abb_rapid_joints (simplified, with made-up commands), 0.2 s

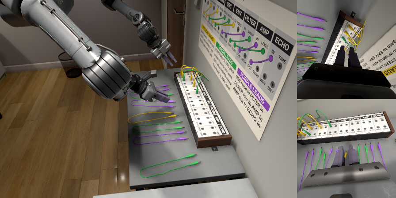R joints 54 38 -125 105 46 -60 -108, 445 -137 119, 78 8 -62, 11 -99 0, 16. L joints 37 38 -71 104 -22 -57 24, 518 104 162, 61 -13 -78, 77 32 55, 16. Torso joints 670. Base. Camera 337 -885 729, 3 78 -63, 100 -8 -5
T_ROB_R: MoveAbsJ [53.6,37.6,-125.2,105.4,45.5,-59.6,-108.2], v10, fine, tool0;
T_ROB_R: g_MoveTo 16.3;
T_ROB_L: MoveAbsJ [36.6,38.4,-71.0,103.5,-22.1,-56.8,24.3], v10, fine, tool0;
T_ROB_L: g_MoveTo 16.1;
Set_torso [669.5];
Set_base [0.0,0.0,0.0];

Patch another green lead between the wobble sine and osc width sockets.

T_ROB_L: MoveAbsJ [42.6,43.5,-82.1,105.8,-13.6,-47.9,3.4], v300, fine, tool0;
Set_base [0.0,-0.1,0.0];
